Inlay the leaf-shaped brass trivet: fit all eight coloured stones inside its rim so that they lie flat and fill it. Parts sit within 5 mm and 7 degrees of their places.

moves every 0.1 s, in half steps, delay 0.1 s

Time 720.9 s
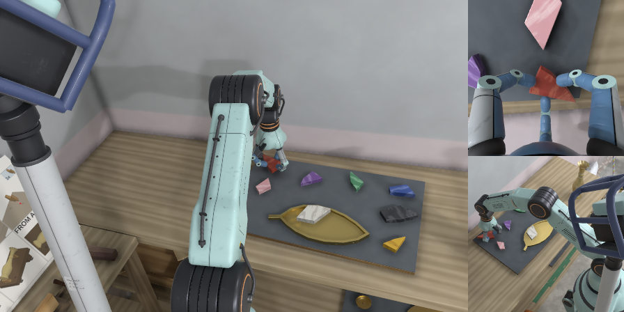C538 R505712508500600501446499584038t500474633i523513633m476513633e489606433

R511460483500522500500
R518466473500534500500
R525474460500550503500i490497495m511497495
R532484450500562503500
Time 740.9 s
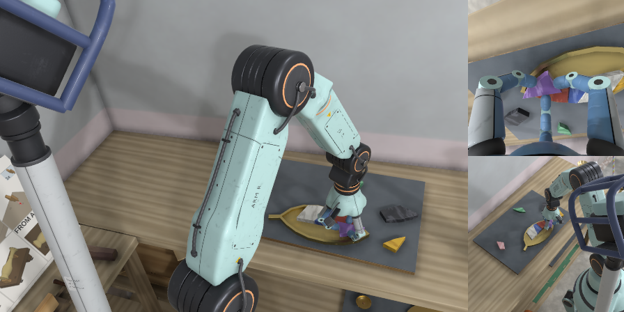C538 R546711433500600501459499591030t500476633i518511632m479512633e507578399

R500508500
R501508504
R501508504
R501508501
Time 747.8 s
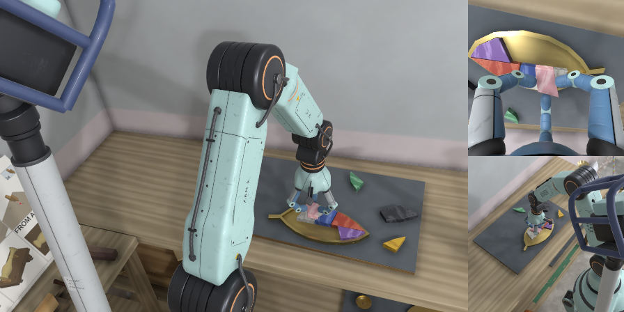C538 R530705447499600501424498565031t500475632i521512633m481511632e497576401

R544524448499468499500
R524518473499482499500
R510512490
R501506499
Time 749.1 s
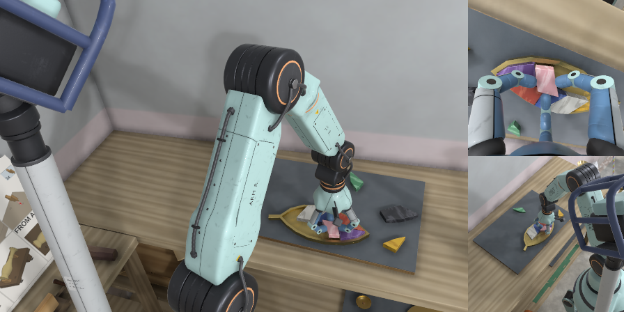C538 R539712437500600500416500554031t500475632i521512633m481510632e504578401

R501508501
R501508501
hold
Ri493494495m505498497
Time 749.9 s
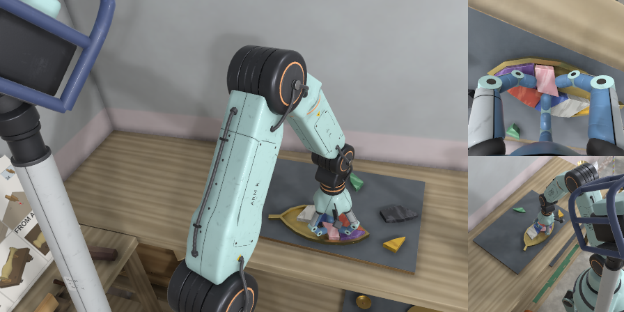C538 R539714437500600500416500554031t500475632i521512633m482510632e505580402

R504500499500502500500t500504498i494495497m503499499
Rt500501499i498498499m501500500
Rt500499500i501501500m499501500
Rt500496500i503502500m497502500
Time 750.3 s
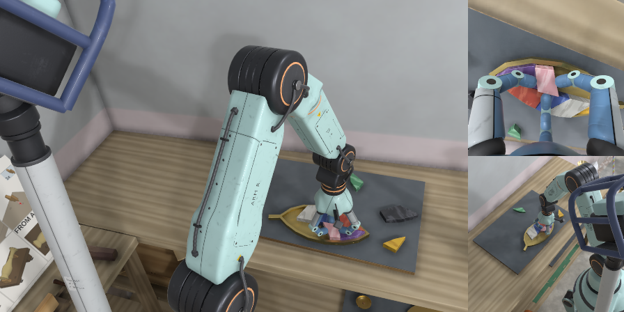C538 R539714437500600500416500554031t500475632i521512633m482511632e505580402

hold
Rt500498500m496502500
Rm497502500
hold
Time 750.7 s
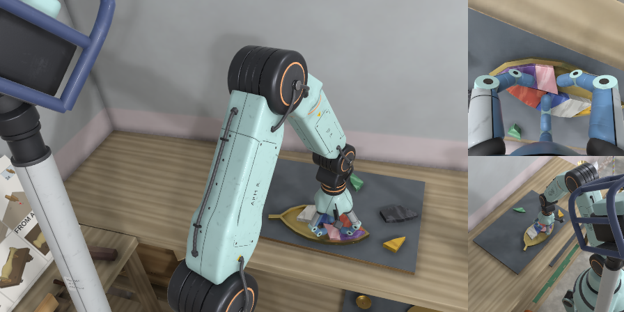C538 R539714437500600500416500554037t500472632i524514633m479512632e505580402

hold
R500494500m499500500
R500488500
R504482499500506500500
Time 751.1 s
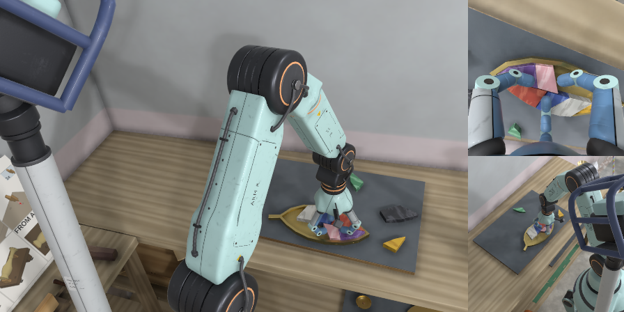C538 R539713437500600500416500554039t500472632i524514633m477514632e505579402

R510478496500514500500
R518476493500530500500t500503499i496498498m503498499
R528476489500546500500t500503500i497499500m502499500
R541482482500564500500i497498499m503499499
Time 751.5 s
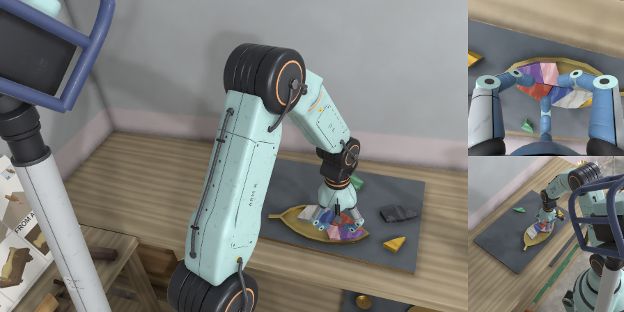C538 R542708436500600500426500568037t500473632i523513632m477513632e504577399

R549490479500578500500i499500501m501500501
R555498476500586500500t500501500i498499499m502499499
R558500476500590500500t500499500i500500501m499500500
R558500476500592500500t500500501m500500501
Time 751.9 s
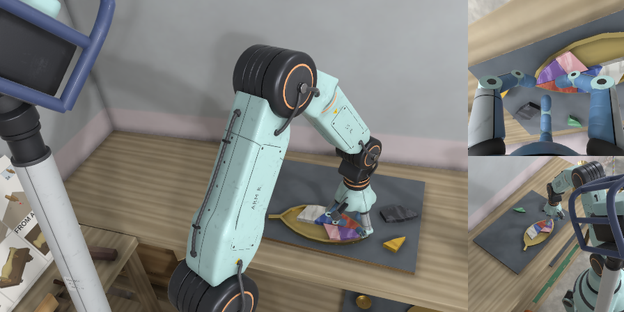C538 R553707431500600500477500597032t500475632i521512632m479512632e508577396

R558500476500590500500m499500501
R558504476500590500500t500501500
R555508476500588500500
R549514479501580499500
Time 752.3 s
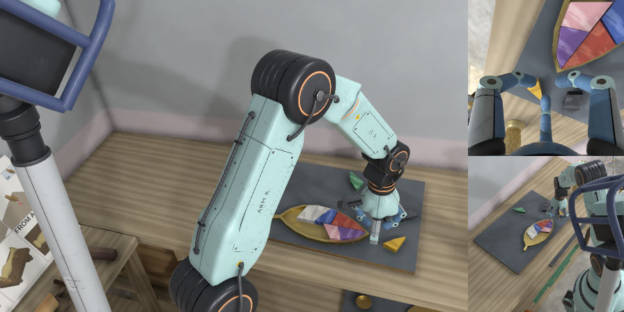C538 R566707426500600501543500590033t500475633i521512633m478512633e514580395

R542518483500568497500
R530520487499548499500
R520518491500532500500
R511516494500518500500
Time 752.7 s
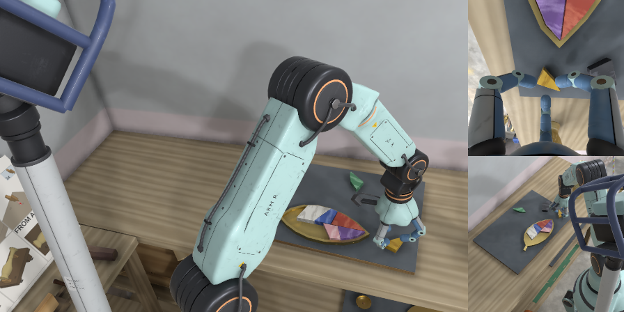C538 R574711422500600500578500562033t500476632i521512633m478512633e521584395

R504510499
R500506500
hold
hold
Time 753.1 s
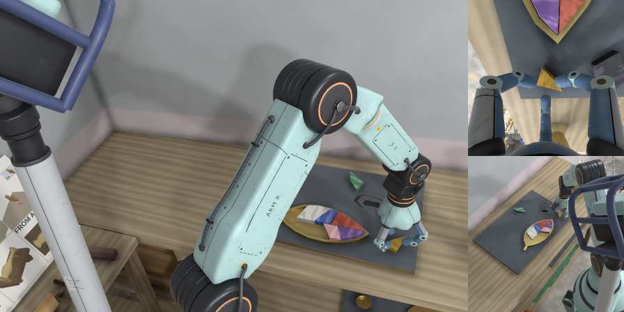C538 R575713422500600500582499558033t500476632i521512633m478512633e523586395

hold
R500504500
R500510500
R500514500
R501514501
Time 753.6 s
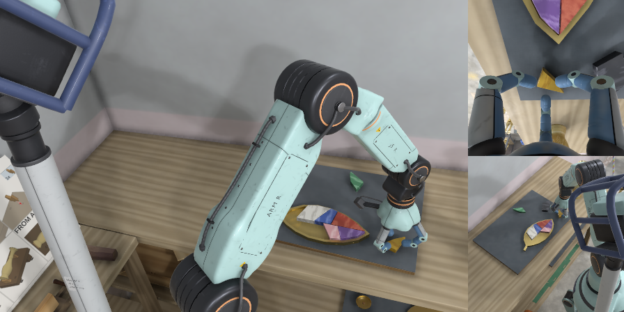C538 R575714422500600500581499558033t500476632i521512633m478512633e523586395

R500512500
R500508500t500505500i495497500m505498500
R500504500
Rm505498500
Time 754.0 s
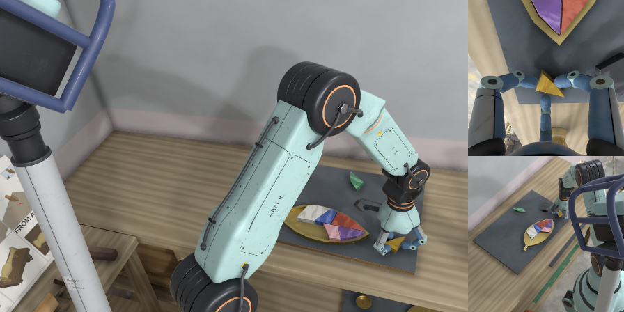C538 R575716422500600500581499558029t500478632i519511633m480511633e524587396

Rt500503500i495497499m505497500
Rt500498500i495497500m504497500
Rt500500499i497498498m502499498
Rt500502498i495497496m505498496
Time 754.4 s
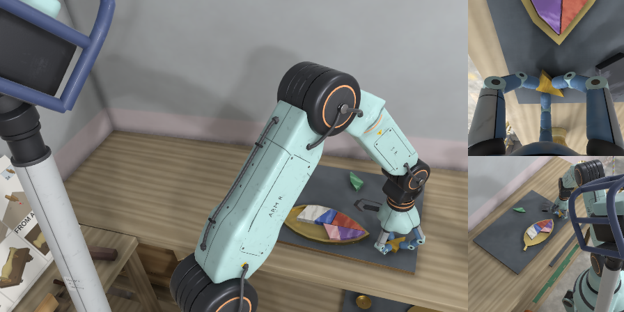C538 R575716422501600500581499558023t500479633i517509634m483509634e524587396

Rt500505497i492496494m508496494
Rt500503498i494497496m506498496
R500494500
R500486500
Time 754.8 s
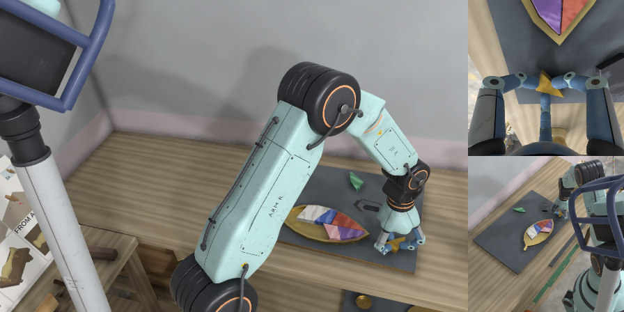C538 R575716422500600500581499558023t500480632i516509633m483509633e524588396

R500476500
R499468501
R494462503500494500500
R486462506500486500500
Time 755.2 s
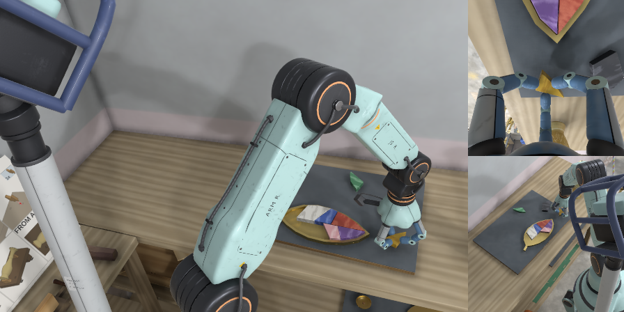C538 R574711422501600500581499559023t500479632i516509633m483509633e522585395

R472462511500472500500
R453466518500458500500
R431476527500438500500
R415486534500424500500
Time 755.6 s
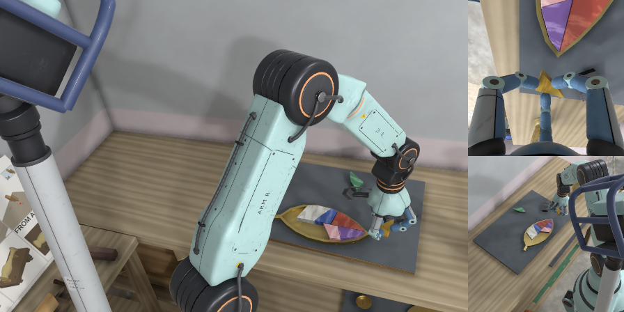C538 R567703425501600501563499577023t500479632i516509633m483509633e515579393

R408492538499416501500t500504498i493496496m507497496
R405496538499412501500t500505498i492496495m508497496
R402500538500410500500
R402504538500410500500m508497495
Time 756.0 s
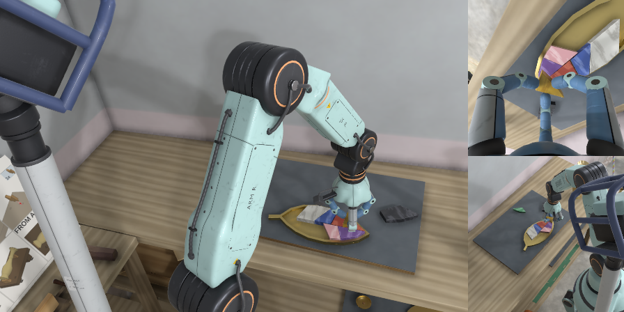C538 R546702434501600500504500600023t500480632i516509633m483509633e504575394

R405508538501412501500
R405514538500412503500
R415520534499422501500
R427524528500434500500
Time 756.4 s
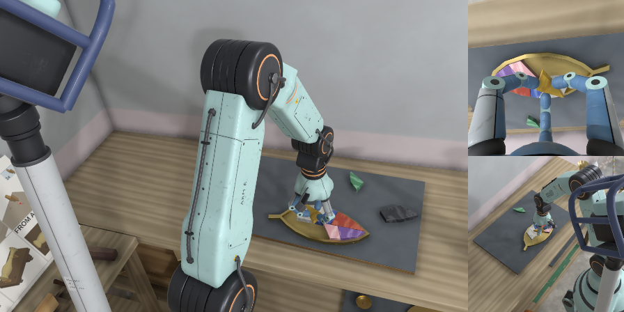C538 R526704442501600501441500581023t500480632i516509633m482509633e496573397

R448524521501452501500
R465524513501466501500
R482520507501482501500
R494512503
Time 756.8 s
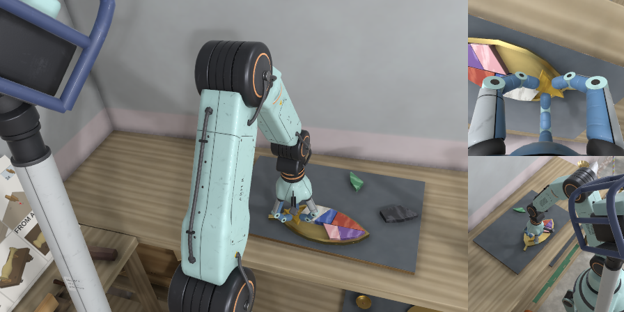C538 R515710447501600501418500557023t500480632i516509633m482509633e492575402

hold
hold
R500500500
hold
hold
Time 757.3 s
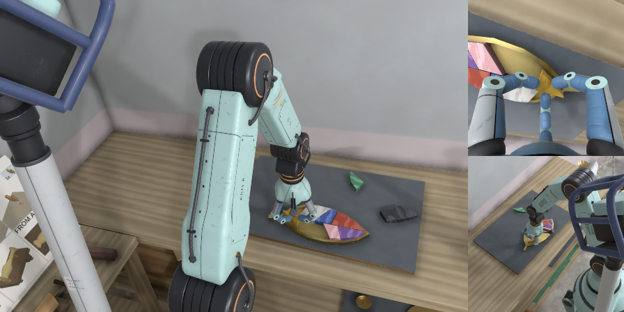C538 R515710447500600501418499557023t500480632i516509633m482509633e493576403

R500502500499496499500
R497506500497494497500
R497508500
R500510500
R501510501
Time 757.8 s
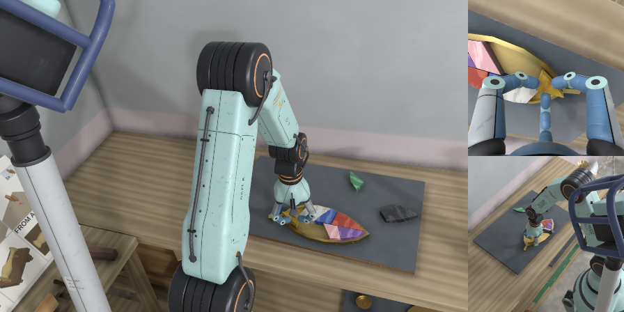C538 R515712447501600500416501554023t500480632i516509633m482509633e493577404

R501508504
R501508504
R501510501
R500510500
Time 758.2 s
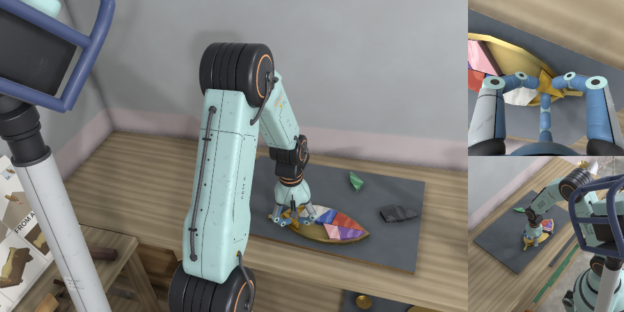C538 R515713447501600500416501555023t500480632i516509633m482509633e493578406

hold
hold
R500500500501500499500t500505496i493496495m509498495
R499500499500500497500
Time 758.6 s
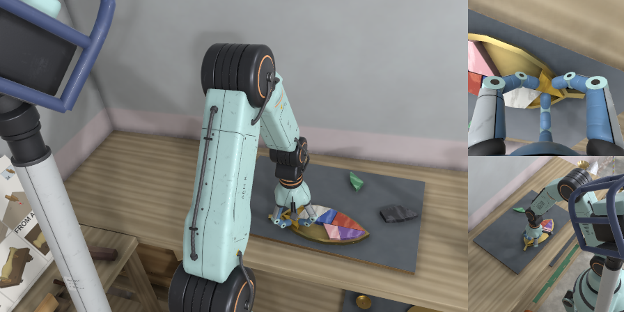C538 R515715447501600500416501555023t500480632i516509633m482509633e494578406

R497502500500502497500t500504498i495497497m507498497
R497502500500502497500t500501500i498499499m502499499
Rt500498501i501500500m499500500
Rt500496500i502502500m497501500
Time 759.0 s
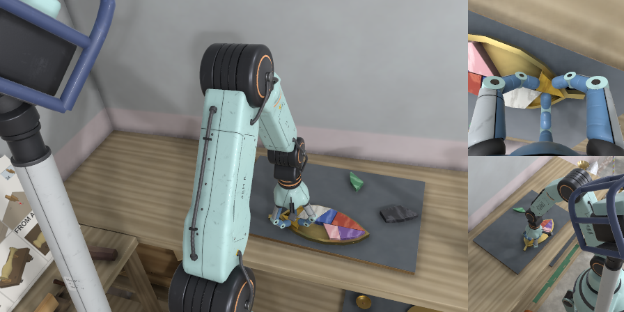C538 R515715447503600500417503555023t500480632i517509633m483510633e493578407

Rt500496500i503502500m496502500
Rt500498500i504502500
hold
Ri501501499
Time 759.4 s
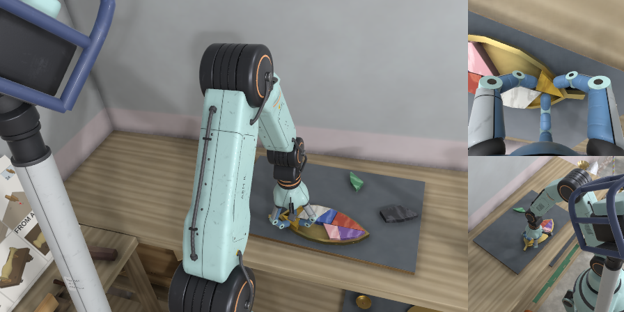C538 R515715447504600500417503555030t500476632i519511633m480511633e493578407

R500498500
R500494500
R500486500m501500499
R500478500
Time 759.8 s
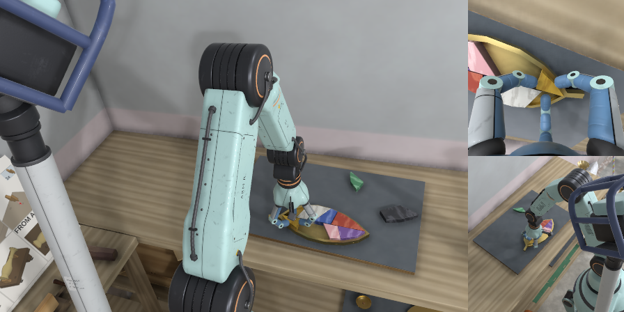C538 R515714447504600500417503555031t500477632i520512632m479511633e493578406

R504470499500502500500t500494500i505503500m495503499
R523464500500512500500t500489504i513507507m488508507
R547464501501524501500t500487507
R581468504501542501500
